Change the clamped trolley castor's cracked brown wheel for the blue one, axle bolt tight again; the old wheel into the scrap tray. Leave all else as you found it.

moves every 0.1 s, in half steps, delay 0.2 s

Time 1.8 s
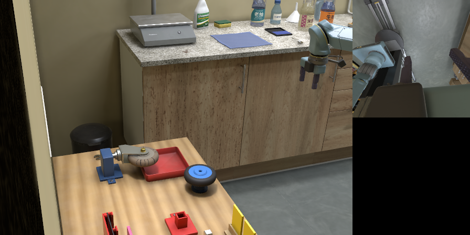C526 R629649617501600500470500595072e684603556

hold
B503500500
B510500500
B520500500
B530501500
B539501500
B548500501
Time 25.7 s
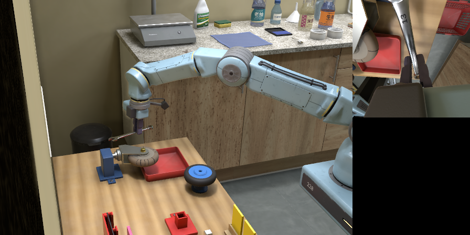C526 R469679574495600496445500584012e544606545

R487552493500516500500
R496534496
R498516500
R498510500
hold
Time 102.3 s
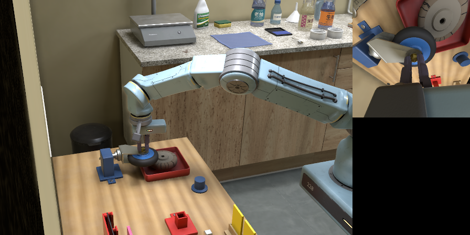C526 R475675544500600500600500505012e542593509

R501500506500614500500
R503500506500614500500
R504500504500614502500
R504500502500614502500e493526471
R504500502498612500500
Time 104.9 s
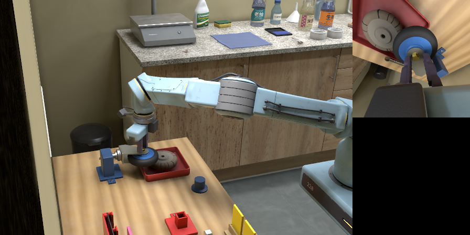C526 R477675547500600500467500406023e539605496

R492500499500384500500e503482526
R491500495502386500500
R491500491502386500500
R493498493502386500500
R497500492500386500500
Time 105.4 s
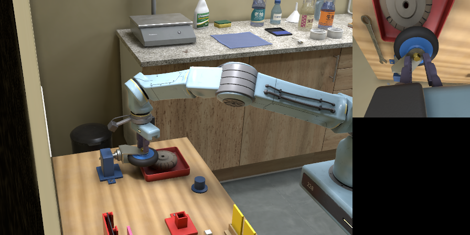C526 R474675547500600500567500426023e540599503

R499500488500386500500
R501500490502386500500
R503500490502386500500
R505500491502388500500
R507500493502386500500
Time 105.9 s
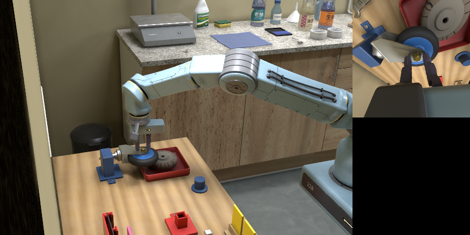C526 R473675544500600500597500526023e542593510

R509500493502388498500
R510500495500388500500
R512500497500386500500
R512500501502386500500
R510500503502386500500e511486527
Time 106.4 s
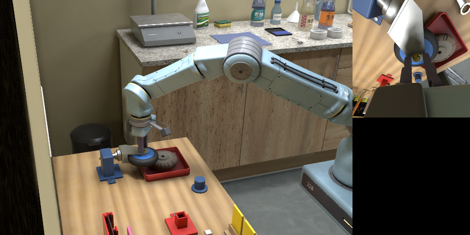C526 R475675542500600500522500597023e545587517

R511500505500386500500e511488529
R509500507500386500500
R507502509500388500500
R505502510500388500500
R503500512502388500500
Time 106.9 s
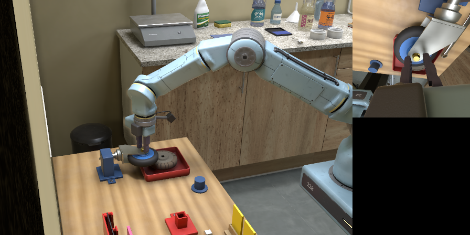C526 R478675543500600500424500565023e548583526

R501500512502390500500
R499500510500392500500
R497500508500400500500
R494500505500412500500
R492502501500436500500
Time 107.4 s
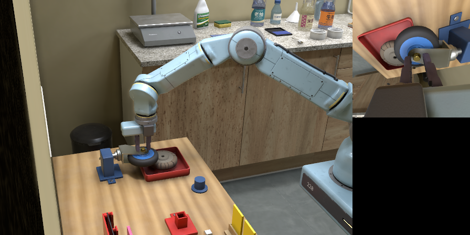C526 R479675546500600500406500467023e550584536

R494500499500464500500
R496500496500486500500
hold
hold
hold
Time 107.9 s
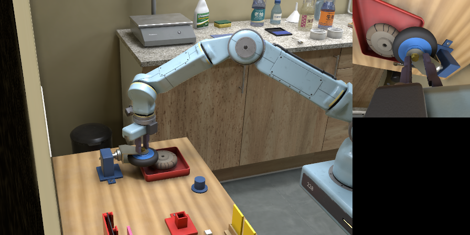C526 R477675546499600500434500424023e550586540

R500500500500500500477
hold
hold
hold
R502500502
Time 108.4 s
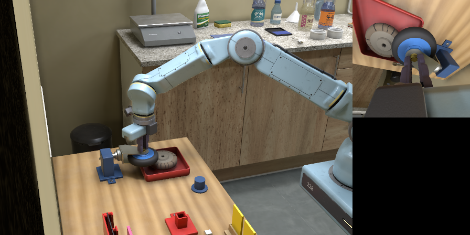C526 R477675546499600500435500424012e550586540

hold
R502500502500508498500
R502502500500524498500
R504502500500550500500
R504504498500580500500
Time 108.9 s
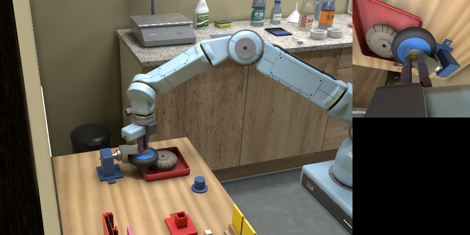C526 R477675546500600500431500428012e550586540

R504504496500600500500
R502504496500610500500
R499504494500612500500
R500504496500610500500
R498502496498612500500
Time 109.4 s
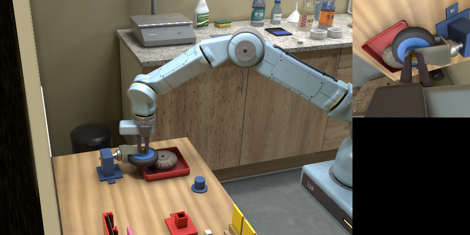C526 R478675545500600500400500504012e549585534

R496502496500614500500
R494502497500616500500
R494502499500618500500e488510457
R492502499500616500500
R492502501500618500500
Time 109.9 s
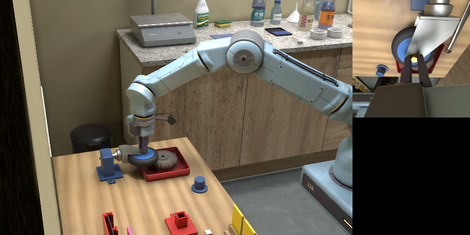C526 R477675543500600500455500589012e547585525

R492502503500616500500
R492502503500618500500
R492502505498616500500
R495502507498616500500
R495502507500618500500
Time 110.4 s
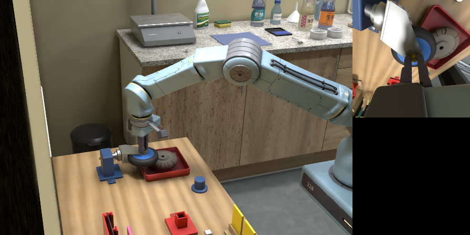C526 R475675543500600500560500580012e544589515

R497502506500616500500
R497502508500616500500
R499502508500618500500
R501502508500618502500e491526469
R503502506498616502500e491528469
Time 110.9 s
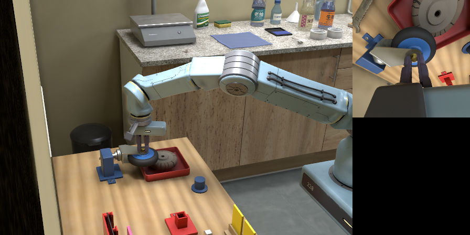C526 R475675545501600500598499482012e542594508

R503502506498616500500
R504502504500618500500
R504502502500616500500
R504500500500610500500
R504500500498602500500
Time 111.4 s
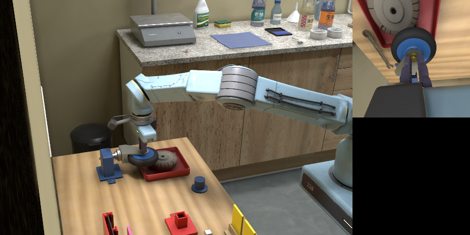C526 R476675546500600500528500404012e540601500

R502500498498574500500
R500500498500546500500
R500500498500522502500
hold
hold
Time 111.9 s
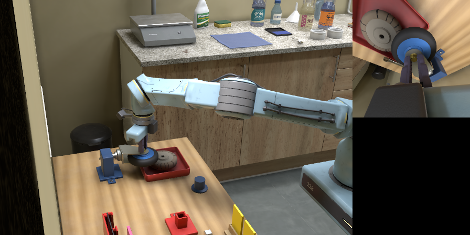C526 R477675546500600500459500409012e539607496

R500500498500500500530
hold
hold
hold
hold
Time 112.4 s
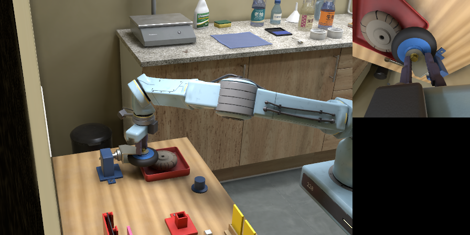C526 R477675546500600500457500410033e539607495

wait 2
R500494498
R500486502500494500500
R499474506500478500500
R497472514500458500500
R494478521500432500500
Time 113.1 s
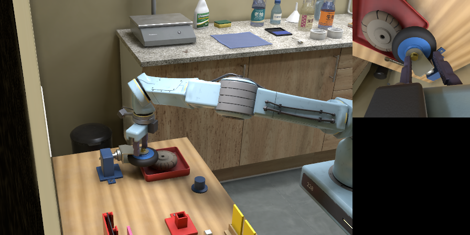C526 R477674546500600500459500409042e539606495

R490484525500410500500
R489488527502400500500
R489492529502400500500e500490546
R487496527500400500500e499498548
R489498529500398498500
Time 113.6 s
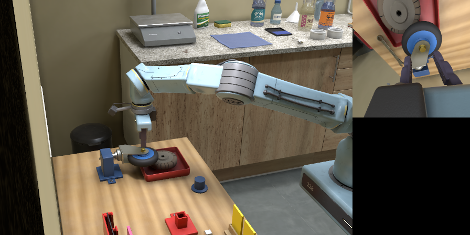C526 R475669552500600500526500403042e540599505

R489500529502398500500
R489500527502398500500
R488504525502398500500
R490510523500400500500
R492516519500400500500
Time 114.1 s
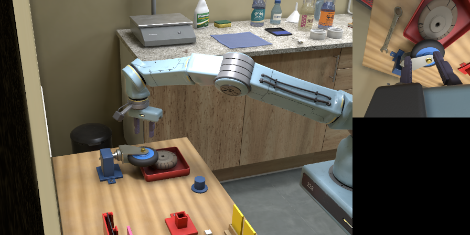C526 R472668560500600500594500467042e540599519

R494522517502400500500
R493526515502398500500
R493528513500400500500
R495528513500400500500
R495528513502398500500
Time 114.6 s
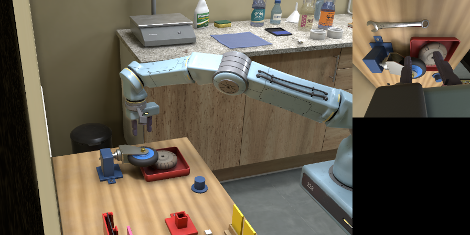C526 R469673565500600500581500559042e540602529

R495528513502400500500
R495528511500402500500
R495530511500416500500
R497528508500434502500
R499524506500460502500
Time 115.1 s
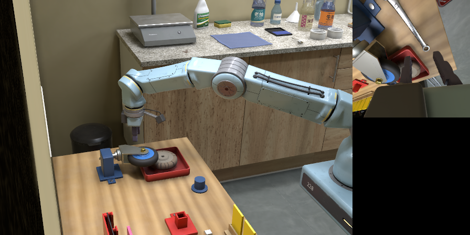C526 R468680568501600500499500600042e540609537

R498516502500484500500
R498508500500496500500
hold
hold
hold
